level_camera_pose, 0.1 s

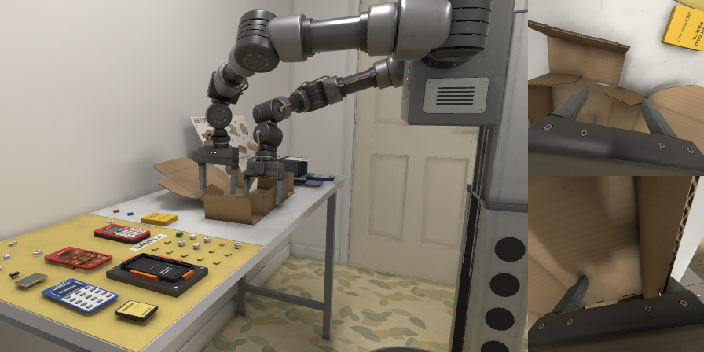R -8 289 1049, -10 94 -33, 92 -4 -38, 99. L -134 234 988, -3 100 1, -92 -3 38, 90. Base. Camera 308, 0 20 98, 100 0 0
R498572512490594467592496462099 L466559497497600501408497538090 B500500500

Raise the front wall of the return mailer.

R498574512493594466592494462100 L467560497499600500407499538089
